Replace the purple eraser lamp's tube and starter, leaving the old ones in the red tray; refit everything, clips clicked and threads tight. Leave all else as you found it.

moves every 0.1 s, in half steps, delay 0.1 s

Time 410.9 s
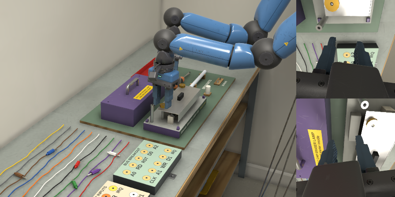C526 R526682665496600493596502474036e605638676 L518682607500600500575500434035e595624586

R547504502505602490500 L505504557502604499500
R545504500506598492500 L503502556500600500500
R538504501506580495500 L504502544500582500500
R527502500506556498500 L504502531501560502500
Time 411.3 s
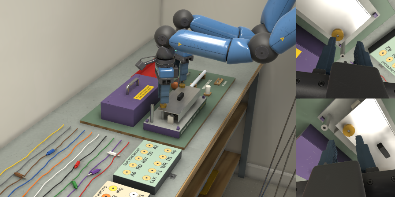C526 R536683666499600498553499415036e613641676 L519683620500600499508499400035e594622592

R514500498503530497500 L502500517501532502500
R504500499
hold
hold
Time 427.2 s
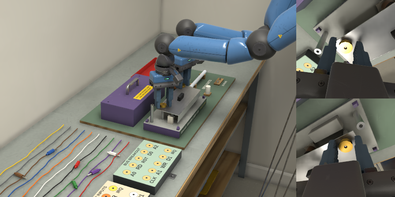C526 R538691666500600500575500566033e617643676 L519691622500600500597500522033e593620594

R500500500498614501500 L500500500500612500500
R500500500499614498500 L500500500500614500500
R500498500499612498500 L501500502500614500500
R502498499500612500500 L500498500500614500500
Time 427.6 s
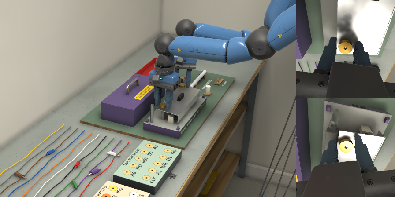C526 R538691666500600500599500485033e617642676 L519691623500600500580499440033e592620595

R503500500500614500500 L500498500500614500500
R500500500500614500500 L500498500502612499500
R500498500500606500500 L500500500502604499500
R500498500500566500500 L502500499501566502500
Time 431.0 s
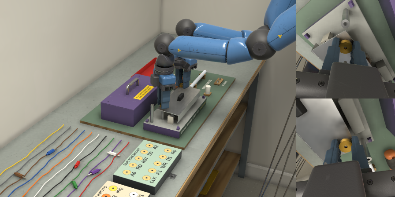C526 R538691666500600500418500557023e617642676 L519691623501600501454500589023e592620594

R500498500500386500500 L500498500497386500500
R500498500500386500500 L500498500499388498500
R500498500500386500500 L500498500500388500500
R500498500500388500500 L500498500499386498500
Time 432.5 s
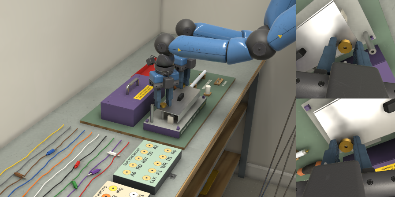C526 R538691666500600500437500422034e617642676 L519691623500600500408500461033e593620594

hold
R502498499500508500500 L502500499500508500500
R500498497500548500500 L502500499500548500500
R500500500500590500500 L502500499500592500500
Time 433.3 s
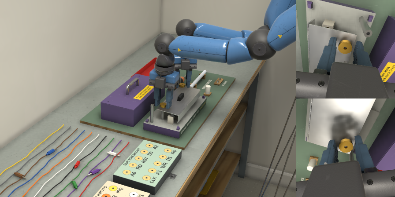C526 R538691666500600500400500502033e617643676 L519691623500600500413500549033e593620594

R502498499500612500500 L500500500500614500500
R500500500500612500500 L500500500502614499500
R500500500500614500500 L500500500502612499500
R500500500498614501500 L500498500500612500500
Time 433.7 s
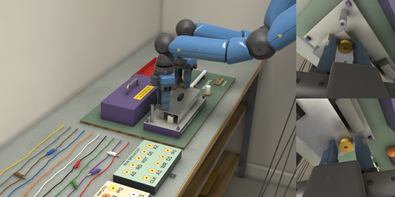C526 R538691666500600500437500578033e617642676 L519691623501600500482500598033e592620595

R501500502498614501500 L500498500500614500500
R501500502500614500500 L500500500500614500500
R500498500500612500500 L500500500501612502500
R502498499500612500500 L500500500500614500500
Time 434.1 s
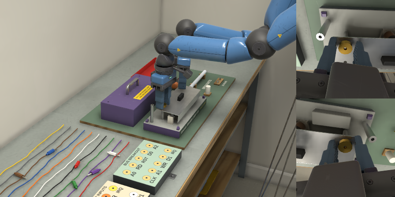C526 R538691666500600500519500598033e617643676 L519691623500600500563500578033e592620595

R502500499500614500500 L500500500500614500500
R500500500500614500500 L501498502500614500500
R500500500500614500500 L502498499500614500500
R500498500498614501500 L500500500500612500500
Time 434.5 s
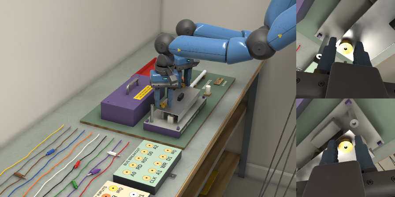C526 R538691666500600500588500548033e617643676 L519691623500600500600500501033e592620595

R500498500498612501500 L500500500502612499500
R500500500500612500500 L500498500502614499500
R500500500500614500500 L500498500500614500500
R500500500500614500500 L500500500501614502500
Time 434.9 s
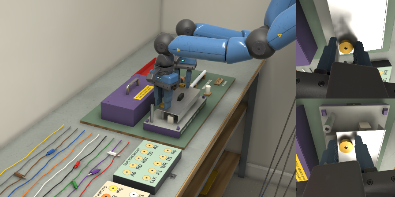C526 R538691666500600500593500464033e617642676 L519691623501600500565500424033e592619595

R502500499500614500500 L501500502501614502500
R502498499500606500500 L502500499500604500500
R501498502500566500500 L502498499500566500500
L500498500
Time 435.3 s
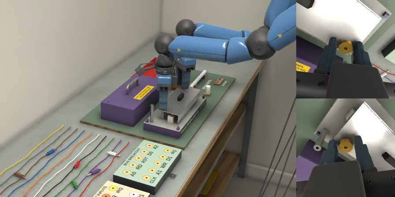C526 R538691666500600500539500408033e617642676 L519691623500600500492500400033e592620595

R500500500
hold
R500500500500500500467 L500500500500500500467
hold
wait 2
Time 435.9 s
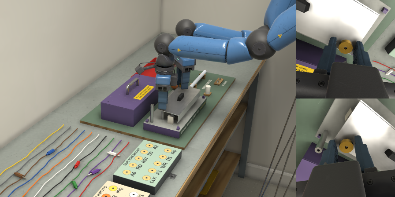C526 R538691666500600500536500407033e617642676 L519691623500600500487500401033e592620595

hold
hold
hold
R500498500
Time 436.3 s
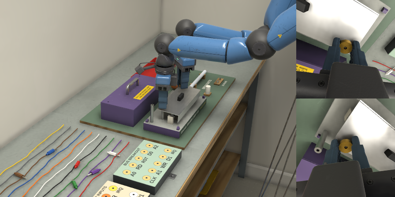C526 R538691666500600500536500407024e617642676 L519691623500600500487500401022e592620595

R500498500501492502500 L501498502500492500500
R500498500500452500500 L501498502500452500500
R500498500500408500500 L501498502500408500500
R500498500500390500500 L501498502500390500500
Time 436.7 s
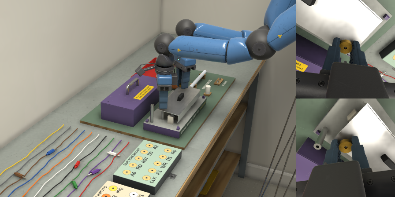C526 R538691666500600500558500419024e617643676 L519691623500600500513500401022e592620594

R500498500500388500500 L501498502500386500500
R500498500500386500500 L501498502500386500500
R500498500500386500500 L501498502499386498500
R500498500500386500500 L501498502499386498500
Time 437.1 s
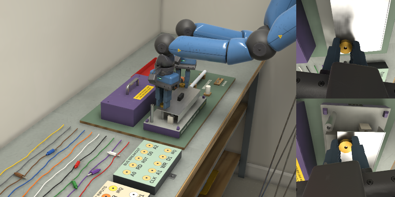C526 R538691666500600500600500492024e617642676 L519691622500600500584500446022e593620594

R500498500500386500500 L500498503500386500500
R500498500500386500500 L500498503500386500500
R500498500500386500500 L500498503500386500500
R500498500500386500500 L500498503500386500500
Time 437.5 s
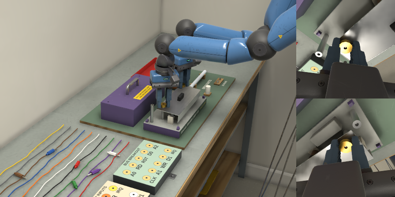C526 R538691666500600500570500571024e617643676 L519691622500600500596500529022e593620594

R500498500500386500500 L498498501499386498500
R501498502500388500500 L498498501499386498500
R501498502500388500500 L498498501500386500500
R501498502500386500500 L498498501500386500500
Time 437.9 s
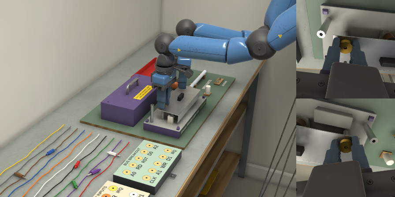C526 R538691666500600500491500600024e617643676 L519691622501600500539500592022e592620595

R501498502500386500500 L498498501498386501500
R501498502502386499500 L498498501498386501500
R501498502501386502500 L497498500498386501500
R501498502500386500500 L497498500498386501500
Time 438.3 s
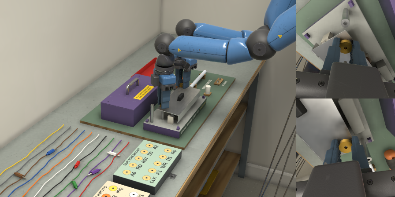C526 R538691666500600500417500556024e617642676 L519691623501600500454500589022e593620594

R501498502502388499500 L497498500498386501500
R501498502501388502500 L497498500497386500500
R501498502501386502500 L499498498497386500500
R501498502503386500500 L499498498498386501500
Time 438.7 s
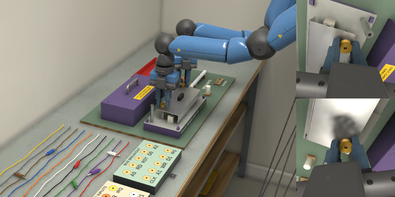C526 R538691666500600500404500474024e617643676 L519691623500600500402500522022e593620595

R501498502500394500500 L499498498500394500500
R501498502500434500500 L500498500500436500500
L500498500500478500500
hold
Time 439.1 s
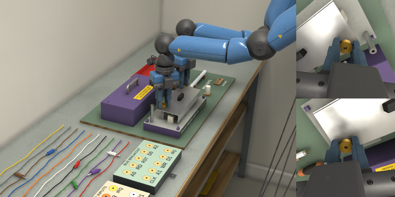C526 R538691666500600500437500422024e617643676 L519691623500600501408500462022e593620594

hold
R500498500500500500510 L500498500499500498511
hold
hold
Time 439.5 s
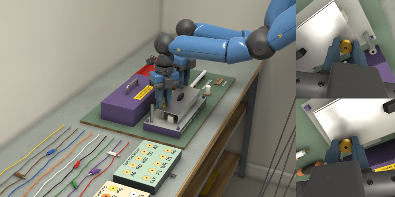C526 R538691666500600500437500422024e617643676 L519691623501600500408501461022e592620595

hold
hold
hold
R501500502500508500500 L502500499500508500500
R501500502500548500500 L502500499501548502500
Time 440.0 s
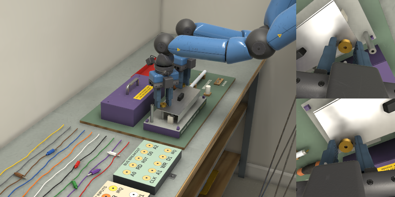C526 R538691666500600500437500422034e617642676 L519691623501600500408501461033e592619595

R500500500500592500500 L500500500501592502500
R502500499500610500500 L500500500500610500500
R502500499500612500500 L500500500500614500500
R500500500500614500500 L500500500500614500500
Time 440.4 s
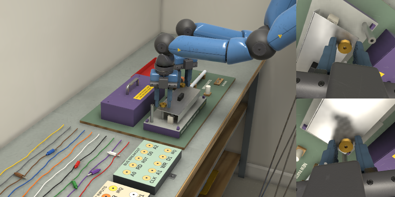C526 R538691666500600500405500470034e617643676 L519691623500600500402500518033e592620594

R500498500500614500500 L500500500500614500500
R500498500500614500500 L501498502500614500500
R500500500500614500500 L501498502500612500500
R500500500500614500500 L502500499500614500500
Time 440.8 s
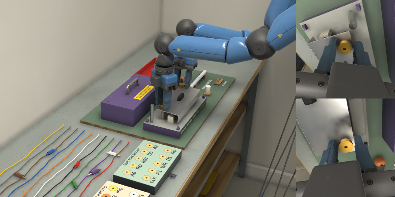C526 R538691666500600500416500554034e617643676 L519691623500600500451500587033e592620595

R500500500500612500500 L502500499502614499500
R502500499500612500500 L500500500502612499500
R502498499500614500500 L500500500500614500500
R500498500498614501500 L500498500500614500500
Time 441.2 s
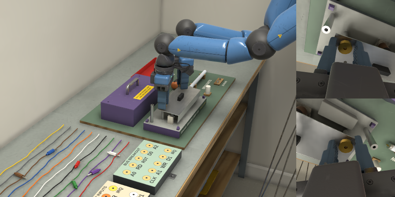C526 R538691666500600500486500599034e617643676 L519691623501600500535500594033e592620595

R500500500498614501500 L500498500500614500500
R500500500500614500500 L500500500501614502500
R500500500500614500500 L500500500500612500500
R500500500500612500500 L500500500500612500500
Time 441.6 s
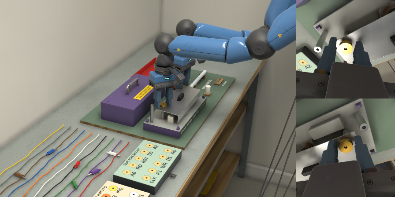C526 R538691666500600500568500574034e617642676 L519691623500600500594500533033e592620594

R500500500500612500500 L500498500500614500500
R500498500498614501500 L502500499500614500500
R502498499498614501500 L501500502502614499500
R502500499500614500500 L501500502502614499500
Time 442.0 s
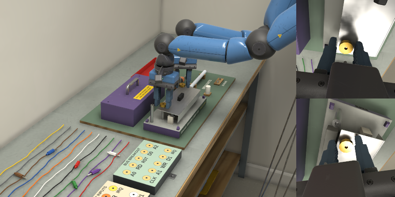C526 R538691666500600500600500496034e617642676 L519691623500600500586500449033e592620595

R500500500500614500500 L500498500501612502500
R500500500500612500500 L502500499501612502500
R500498500500606500500 L502500499500606500500
R500498500500566500500 L500498500500566500500
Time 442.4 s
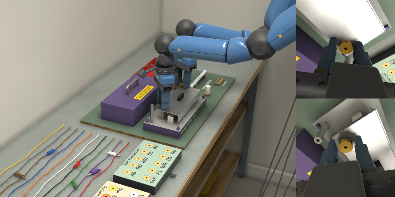C526 R538691666500600500561500421034e617642676 L519691623500600500517500401033e593620594

R501500502500522500500 L500498500500522500500
hold
L500500500500500500500
hold
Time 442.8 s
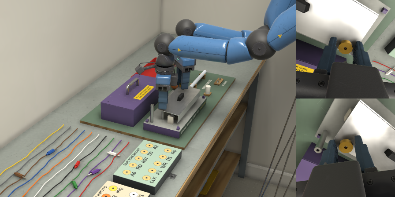C526 R538691666500600500536500407034e617642676 L519691623500600500487500401033e592620595

R500498500500500500467 L500498500500500500467
hold
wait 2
R502500499
hold
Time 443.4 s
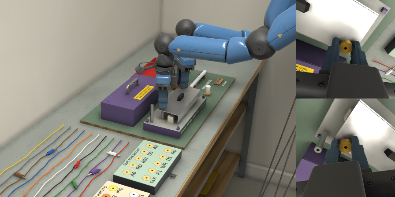C526 R538691666500600500536500407023e617642676 L519691623500600500487500401023e592620595

R500500500500492500500 L500500500500492500500
R500500500500452500500 L500500500500452500500
R500500500500408500500 L500500500500408500500
R500500500500390500500 L500500500500390500500
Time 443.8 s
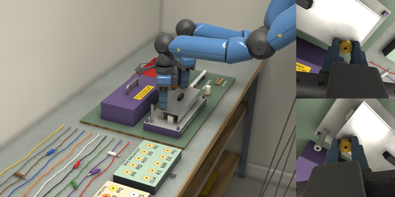C526 R538691666500600500550500413022e617642676 L519691623500600500503500400023e592620595

R500500500500388500500 L501500502498388501500
R500500500500386500500 L501500502498386501500
R500500500500386500500 L501500502500386500500
R500500500500386500500 L501500502500386500500
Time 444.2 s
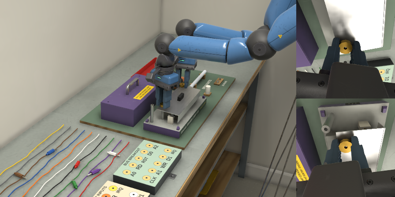C526 R538691666500600500598500481022e617642676 L519691622500600500578500437023e593620594

R500500500500386500500 L500500503500386500500
R500500500500386500500 L500500503500386500500
R500500500500386500500 L498500501500386500500
R502500499500386500500 L498500501500388500500
